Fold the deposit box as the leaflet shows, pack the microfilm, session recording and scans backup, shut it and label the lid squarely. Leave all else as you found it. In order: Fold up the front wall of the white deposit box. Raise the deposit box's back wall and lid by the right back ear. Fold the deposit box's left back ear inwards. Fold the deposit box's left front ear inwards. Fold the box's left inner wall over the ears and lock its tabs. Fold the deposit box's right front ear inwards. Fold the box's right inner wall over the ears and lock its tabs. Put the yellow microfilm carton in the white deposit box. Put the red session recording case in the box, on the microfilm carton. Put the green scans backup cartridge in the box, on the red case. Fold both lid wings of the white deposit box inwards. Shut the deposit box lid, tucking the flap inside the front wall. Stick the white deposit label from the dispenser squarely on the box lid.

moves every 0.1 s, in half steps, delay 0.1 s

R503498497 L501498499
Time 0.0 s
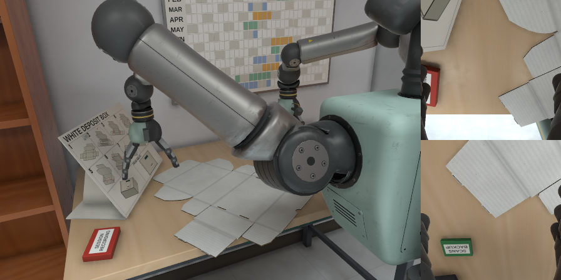C521 R564599505500600500404500472126t500425645i523574647m500574647r477574647e629510468 L448596447500600500596501528126t500576645i523426647m500426647r477426647e465502375

R501496499 L501496499
R501490499e496494501 L503488497e500492506
R503480500e496484501 L503478497e500482506
R504472499e496474501 L504470499e500472506
R503464497e496468501 L503464500e501466507
R503456497e496462501 L501456499e501460507
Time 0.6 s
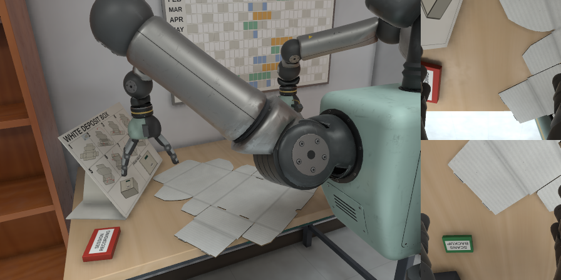C521 R564596505501600500404500472126t500425645i523574647m500574647r477574647e629507468 L448592447500600500596500528126t500576645i523426647m500426647r477426647e465498375

R501448499e496458498 L503448497e503456506
R501446499e494456497 L503446497e504454504
R503456497e494460500 L503454497e503458506
R504456499e494460500 L501454499e501458507
R503456497e496460501 L501456499e501460507
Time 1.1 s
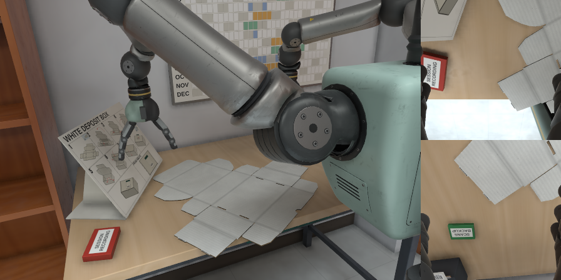C521 R564583505500600500404500472126t500425645i523574647m500574647r477574647e629495468 L448580446500600500596501528126t500576645i523426647m500426647r477426647e465486375

R503460497e496462501 L503460500e500462506
R503460497e496462501 L504458499e500460506
R503458500e496462501 L503458497e500460506
R501456499e496462501 L503454497e500458506
R503456497e494460500 L503454497e501458507
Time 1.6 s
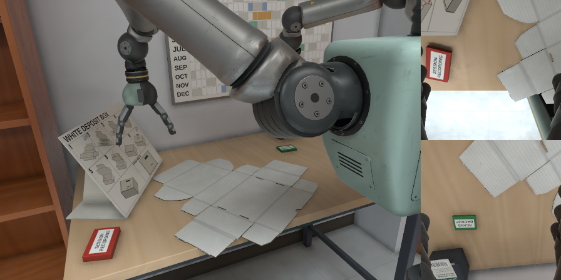C521 R564572505500600500404500472126t500425645i523574647m500574647r477574647e629484468 L448569447500600500596501528126t500576645i523426647m500426647r477426647e465475375

R503458497e496460501 L501456499e501460507
R503458497e496462501 L501458499e498460507
R503458497e496462501 L504458499e500460506
R503456500e494460500 L504454499e501458507
R503456500e496460501 L503456497e501458507
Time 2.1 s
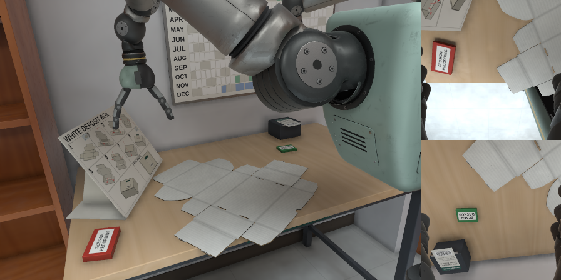C521 R564560504501600499404500472126t500425645i523574647m500574647r477574647e629472468 L448557447500600500596500528126t500576645i523426647m500426647r477426647e465464375

R503458497e496460501 L503456497e500458506
R503458497e496460501 L503456497e500458506
R503454497e494460500 L503454497e501458507
R503454497e496460501 L501456499e501458507
R503458497e496462501 L503456500e500460508
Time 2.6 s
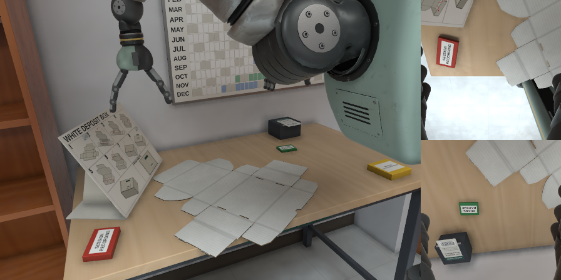C521 R564549505501600500404500472126t500425645i523574647m500574647r477574647e629460468 L448545447500600500596500528126t500576645i523426647m500426647r477426647e465452375

R504458499e494462500 L504456499e501460507
R503458500e494462500 L503458497e501460507
R503458497e496462501 L503458497e500460506
R503460497e494462503 L503458497e498460507
R503466497e496464504 L503464497e497462508
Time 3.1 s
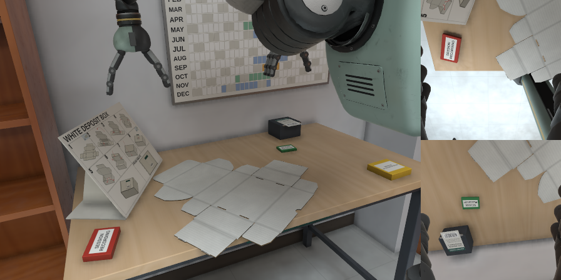C521 R564537505500600500404500472126t500425645i523574647m500574647r477574647e629449468 L448534447500600500596500528126t500576645i523426647m500426647r477426647e465441375

R504472499e496470504 L503472497e497468508
R504482499e494482503 L504480499e500480508
R501490499
hold
R503496497
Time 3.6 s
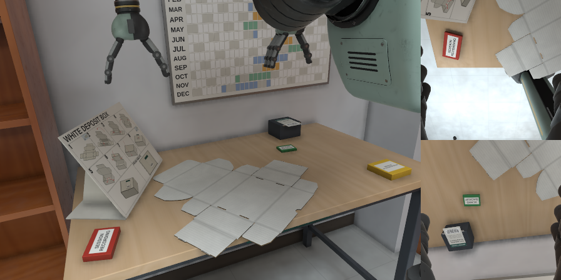C521 R564531505501600499404500472126t500425645i523574647m500574647r477574647e629442468 L448528447500600500596500528126t500576645i523426647m500426647r477426647e465434375

hold
hold
L503496497
B500498504
B501494515
B501488529
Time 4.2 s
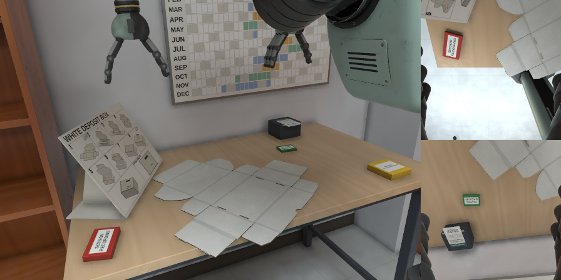C521 R563531505501600500404500472126t500425645i523574647m500574647r477574647e629442468 L448528446500600500596500528126t500576645i523426647m500426647r477426647e465434374

B502483541
B503478552
B504475562
B504472568
B505471572
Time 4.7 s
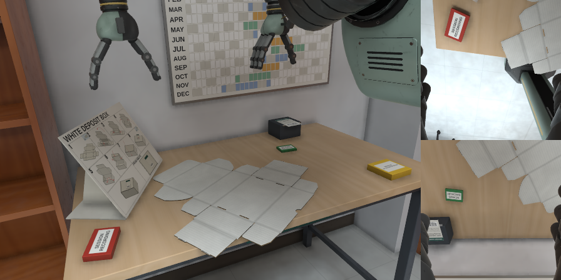C521 R549531502501600500410500456126t500425645i523574647m500574647r477574647e620442477 L445528425500600499590501544126t500576645i523426647m500426647r477426647e474434357

B505470575
B505469577
B504470572
B504473567
B504477558
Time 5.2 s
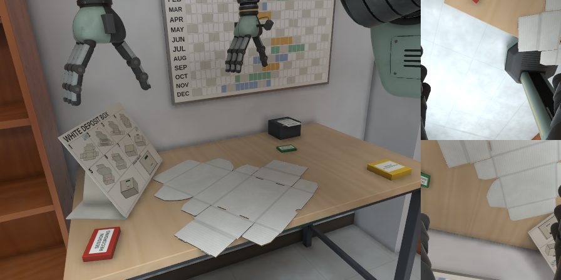C521 R527531493501600500426500433126t500425645i523574647m500574647r477574647e602442488 L448528390500600500574500567126t500576645i523426647m500426647r477426647e495434333

B503480550
B502485538
B501490525
B501495512
hold
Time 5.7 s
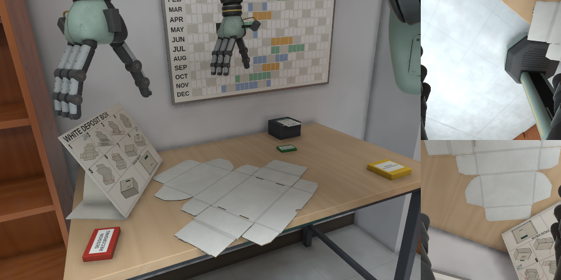C521 R515531484501600500438500422126t500425645i523574647m500574647r477574647e589442492 L455528371500600500562500578126t500576645i523426647m500426647r477426647e510434321

hold
hold
R504498502
hold
hold
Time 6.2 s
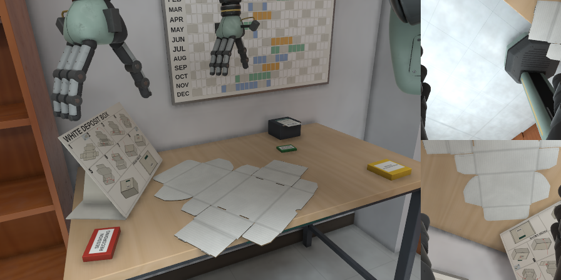C521 R515531484501600500438500421126t500425645i523574647m500574647r477574647e589442492 L455528370500600499562500579126t500576645i523426647m500426647r477426647e510434321

hold
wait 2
Li500497499r500497499
Li500488494r500488494
Li500486493r500486493
Li500481489r500481489
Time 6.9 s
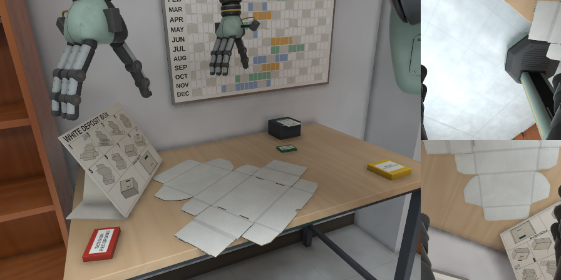C521 R515531484501600500438500421126t500425645i523574647m500574647r477574647e589442493 L455528370500600499562500579126t500576645i523420644m500426647r477420644e510434321

Li500486491r500486491
Li500487491r500487491
Li500491493r500491493
hold
hold
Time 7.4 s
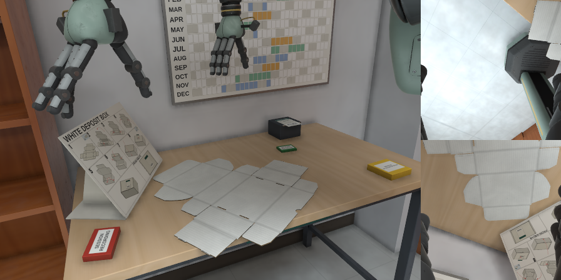C521 R515531484501600500438500421126t500425645i523574647m500574647r477574647e589442493 L455528370500600499562500579126t500576645i523398630m500426647r477398630e510434321

Ri500504499r500504499
Ri500512494r500512494
Ri500518490r500518490
Ri500517490r500517490
Ri500514491r500514491
Ri500511492r500511492
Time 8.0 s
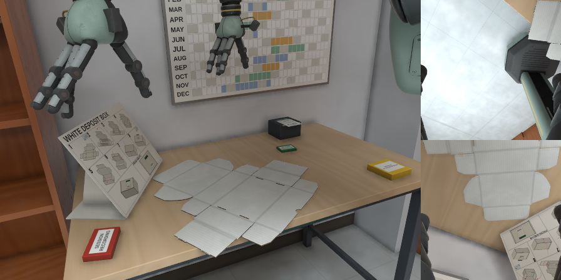C521 R515531484501600500438500421126t500425645i523592637m500574647r477592637e589442493 L455528370500600499562500579126t500576645i523398630m500426647r477398630e510434321

Ri500509493r500509493
hold
L504494502t500499500m500501500
L504462502t500496500m500505500
L504424499t500492500m500508500
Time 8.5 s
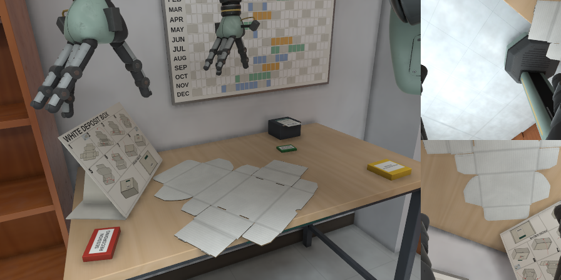C521 R515531484501600500438500421126t500424645i523603629m500574647r477603629e589442493 L455527370500600499562500579126t500575645i523398630m500427647r477398630e510434321

L506432500t500490500m500510500
L507468502t500489500m500510500
Lm500504500
Lt500498500m500504500
hold
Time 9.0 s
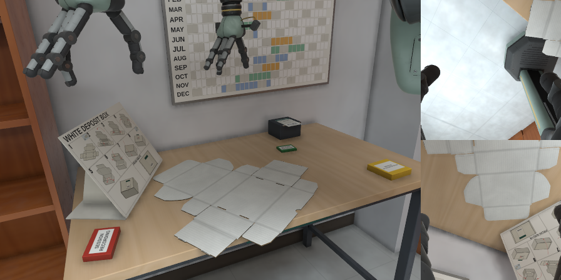C521 R515531484501600500438500421126t500424645i523603629m500574647r477603629e589442493 L455517370500600499562501579105t500562646i523398629m500439647r477398629e515429323

Lt500500499
Lt500498499
L506496500t500501500m500502500
R512512492t500503500m500498500 Lt500493501i500501501m500514501r500501501
R530546473t500506500m500494500 Lt500498500i500500499m500501500r500500499
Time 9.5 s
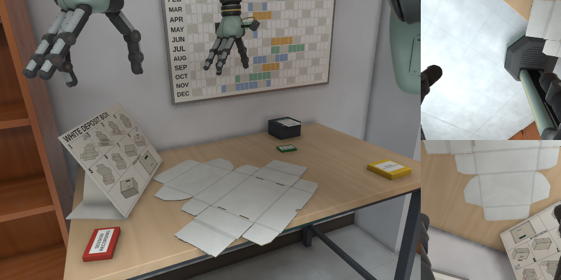C521 R515531484501600500438500421126t500425645i523603629m500574647r477603629e589442493 L455517370500600499562500579102t500562645i523398629m500442647r477398629e515429323

R544574457t500509500m500491500
R550584451497500500500t500510500m500490500 Lm500493499
R550582451t500510500m500490500e496538525
R550584451t500508500m500489500e492538518 Li500498498r500498498
R550584451t500506499m500489499
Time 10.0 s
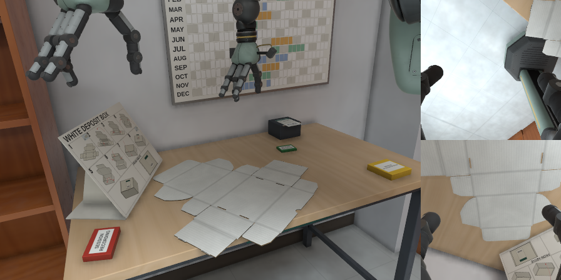C521 R526552472501600499438500421104t500438646i523603629m500560647r477603629e590450500 L455517370500600499562501579099t500560645i523402633m500442647r477402633e514429323

R550584451499502499500t500506499m500496499 Li500498498r500498498
R550584448t500506500m500497500
R549582453t500499500m500496500 Li500498498r500498498
R550584451497500500500t500506501i500498502m500481500r500498502e476552500
R552584450t500499500i500499500m500499500r500499500e473552495
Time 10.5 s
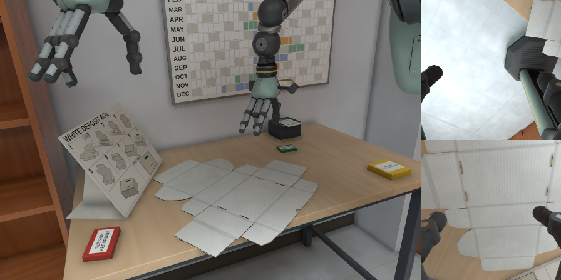C521 R539575459502600499438500422089t500443645i523603629m500550647r477603629e586463503 L455517370500600499562500579099t500559645i523404635m500442647r477404635e514429323

R550584451t500503499e471556489
R552586450t500503499i500501499m500508500r500501499
R550584451i500502498m500504500r500502498
R549582453 Li500495496r500495496
R549582453i500504496r500504496
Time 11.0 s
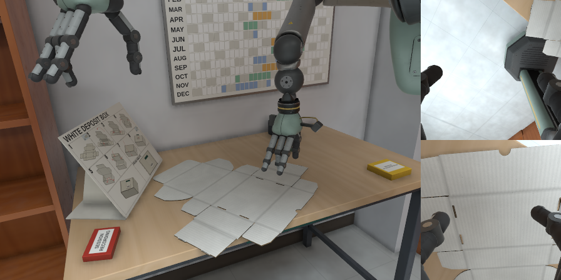C521 R552598446502600498438500422085t500447645i523599632m500550647r477599632e578479500 L455517370500600499562500579099t500559645i523405635m500442647r477405635e514429323

R550582451i500503497r500503497e476572473
R543570458i500503498r500503498e480562472 Li500496496r500496496
R524536478e491534484 Li500497497r500497497
Ri500504496r500504496e500512500 Li500497497r500497497
Ri500502498r500502498
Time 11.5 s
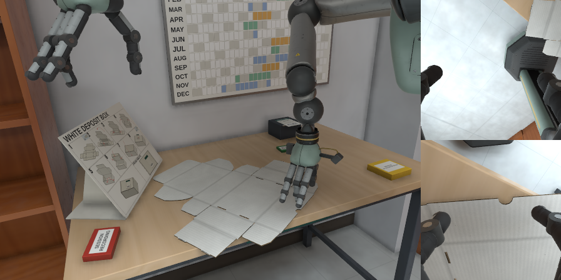C521 R561615436502600498438499422084t500448645i523601631m500550647r477601631e572496494 L455517370500600499562500579099t500559645i523401632m500442647r477401632e514428323

R501498501499500499500
hold
hold
hold
hold
R506498500
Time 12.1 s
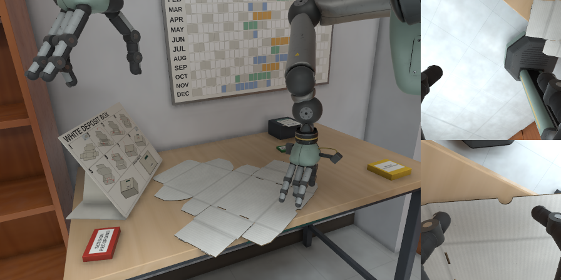C521 R561615436503600497438499422084t500448645i523602629m500550647r477602629e573496494 L455517370500600499562500579099t500559645i523401632m500442647r477401632e514429323

hold
hold
hold
hold
L503498497500498500500
L503498492503494500500
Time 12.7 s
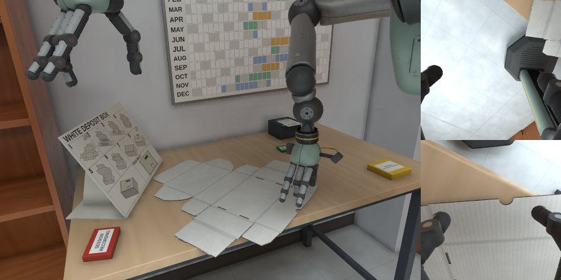C521 R561614436503600497438499422084t500448645i523602629m500550647r477602629e573496494 L455517370500600499561500579099t500559645i523401632m500442647r477401632e514429323

L505498485504488499500
L505498476506482497500
L504498472507476496500
L506500468509470495500
L507504464510466493500e504518463
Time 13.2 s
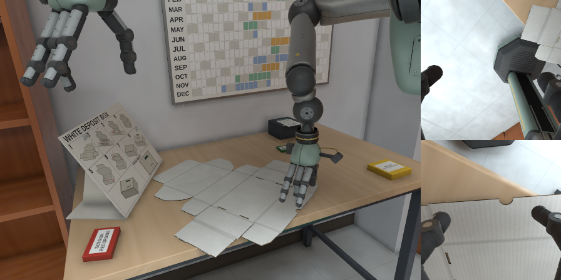C521 R561614436502600497438499422084t500448645i523602629m500550647r477602629e573496494 L455517364502600505548495588099t500559645i523401632m500442647r477401632e515431317

L510508461512462489500e506522456
L513512461513458488500e505530452
L516518461513454485500e505540446
L520522465515452481500e504548448
L523528471517450477500e504554448
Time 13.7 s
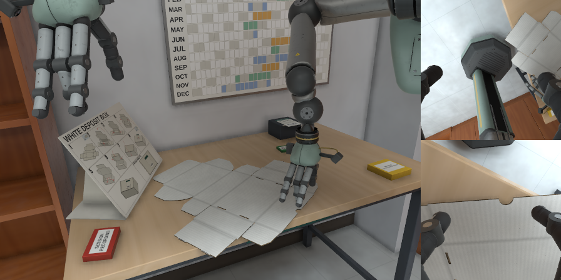C521 R561614436502600497438499422084t500448645i523602629m500550647r477602629e573496494 L458521354509598519510480597099t500559645i523401632m500442647r477401632e517439303

L528534480517448474500e502562449
L532540490518450470500e499570452
L534546501519450464500
L536546516517454460500
L538552530515456457500
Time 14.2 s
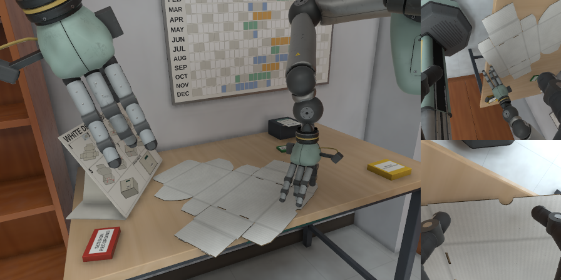C521 R561614436502600497438499422084t500448645i523602629m500550647r477602629e573496495 L465532352521588542457469585099t500559645i523401632m500442647r477401632e519457289

L532564541512460457500e478596488
L525582553509466459500e470604497
L520590563506472462500e464604511
L525592580503476462500
L531588599500480462500e456602541
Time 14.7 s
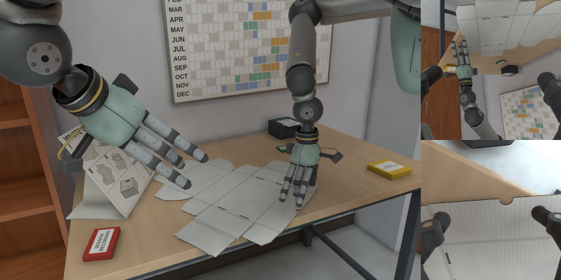C521 R561614436502600497438499422084t500448645i523602629m500550647r477602629e573496495 L472552366536572559423487563099t500559645i523401632m500442647r477401632e513483286

L539580611496484463500e452596555
L545570627493488466500e452588569
L554564630489492467500e450574581
L561554634484496471500e448560594
L565544636481500477500e450544603
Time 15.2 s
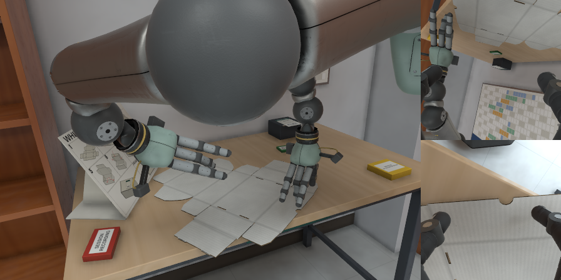C521 R561614436502600497438499422084t500448645i523602629m500550647r477602629e573496495 L484572398552561560417518553099t500559645i523401632m500442647r477401632e501507301

L569534632478502479500e453532611
L572528624475504485500e460520616
L571524614473504492500e464506617
L570520604470504497500e469492620
L565516592470504503500e475482621
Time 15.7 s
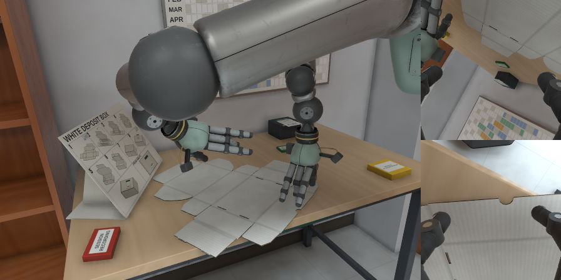C521 R561614436503600497438499422084t500448645i523602629m500550647r477602629e573496494 L502582432562565544423542548099t500559645i523401632m500442647r477401632e489514331

L557514580470504509500e484466615
L551514570470502514500e488458617
L541512560471500519500e497454609
R503498500 L530512551474498521500e504450602
L518508543475496526500e510444597
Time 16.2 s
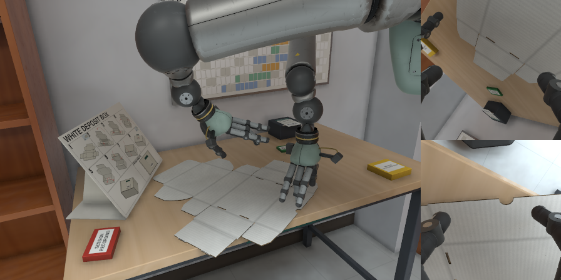C521 R561614436503600497438499422084t500448645i523602629m500550647r477602629e573496494 L515586451555581522419545537099t500559645i523401632m500442647r477401632e485506361

L507506534476496527500e517442590
L497506530480494529500e519444583
L489502526485494530500e524442573
L484498521486494529500e524448565
L478494517487492528500e530456559
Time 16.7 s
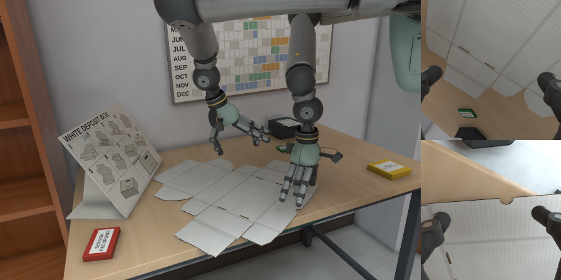C521 R561614436502600497438499422084t500448645i523602629m500550647r477602629e573496494 L513588460531595508408528526099t500559645i523401632m500442647r477401632e489490384

L475492517490492528500r500496496e529458552
L474488516492492527500e528456545
L474488513495494524500e528466542
L476490509496494520500e524472532
L478490506498496518500e521476526
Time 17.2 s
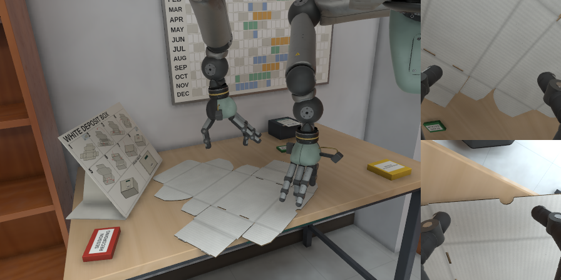C521 R561614436502600497438499422084t500448645i523602629m500550647r477602629e573496494 L505586464508600502402507518099t500559645i523401632m500442647r477401632e496478396

L483488505498496515500e519484523
L487490504498496510500e514486515
L493496501500498506500
hold
hold
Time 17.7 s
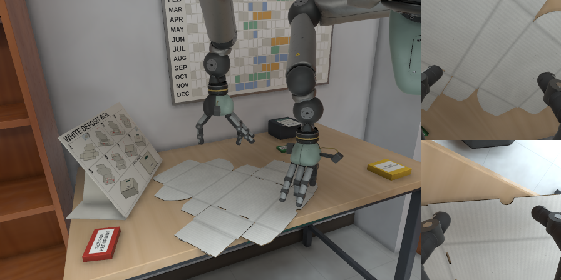C521 R561614436502600497438499422084t500448645i523602629m500550647r477602629e573496494 L501585465498600500401498515099t500559645i523401632m500442647r477401632e500473401

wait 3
L504496499
hold
L503496497
hold
hold
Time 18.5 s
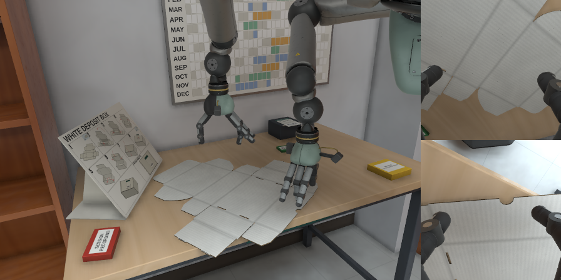C521 R561614436502600497438499422084t500448645i523602629m500550647r477602629e573496494 L501584465498600500401498515099t500559645i523401632m500442647r477401632e500473400

L501534499
L501570499
L501584499i500496496
L500584500e501576513
L501584499
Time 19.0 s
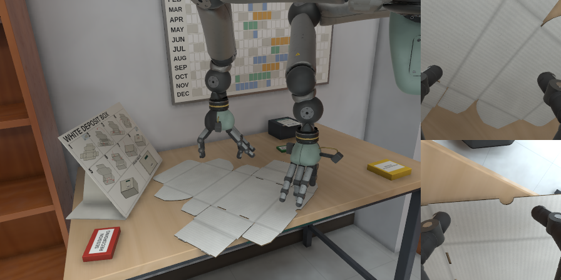C521 R561614436502600497438499422084t500448645i523602629m500550647r477602629e573496494 L501599465498600500401498515099t500559645i523401632m500442647r477401632e500481403

L501576499
L501544499
L503514497
hold
hold
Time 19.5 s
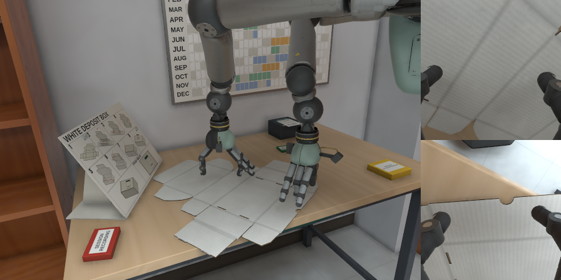C521 R561614436502600497438499422084t500448645i523602629m500550647r477602629e573496494 L501612465498600500401498515099t500559645i523401632m500442647r477401632e502494405

R504522496491500490500e515528516 L500526500
R509544495481500479500e527560524 L499552501501502501500
R509552498480500475500 L499556501500504503500e514558506
R507548499481500477500 L499542501
R501540499486500485500 L500528497
